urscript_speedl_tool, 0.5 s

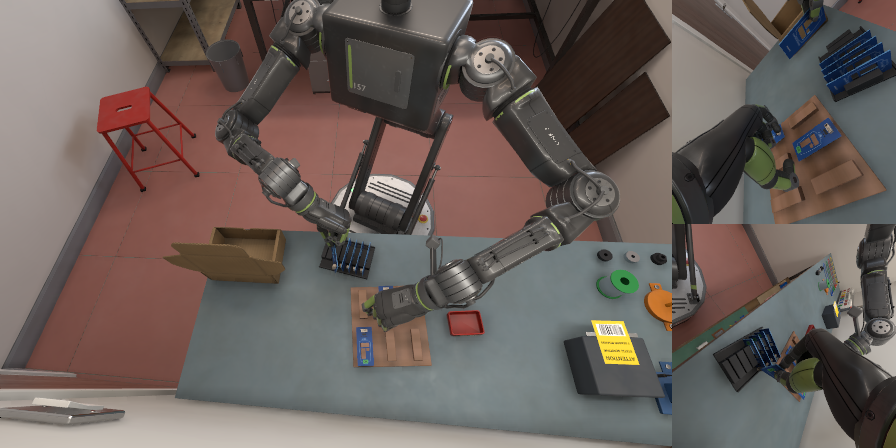R -62 698 314, -7 92 -38, 99 10 6, 0, tips 15 41 124, 16 52 125, 7 45 63, -10 43 56, -22 42 51. L 63 759 154, -3 99 -15, 100 3 2, 29, tips 16 -16 107, 16 -78 107, 6 -44 74, -10 -40 66, -22 -39 59. Base. Camera 813, -7 88 46, 100 8 0

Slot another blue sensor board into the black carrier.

speedl(in_tool([0.064, 0.033, 0.008, -0.22, 0.33, 0.85]), a=5) # right
rq_move(255) # right
set_thumb([0.000, 0.000, 0.000]) # right
set_index([0.000, 0.000, 0.000]) # right
set_middle([0.000, 0.000, 0.000]) # right
set_ring([0.000, 0.000, 0.000]) # right
set_little([0.000, 0.000, 0.000]) # right
speedl(in_tool([0.001, 0.001, 0.011, 0.00, -0.01, 0.02]), a=5) # left
rq_move(177) # left
set_thumb([0.000, 0.000, 0.000]) # left
set_index([0.000, 0.000, 0.000]) # left
set_middle([0.000, 0.000, 0.000]) # left
set_ring([0.000, 0.000, 0.000]) # left
set_little([0.000, 0.000, 0.000]) # left
set_base([0.000, 0.000, 0.000])
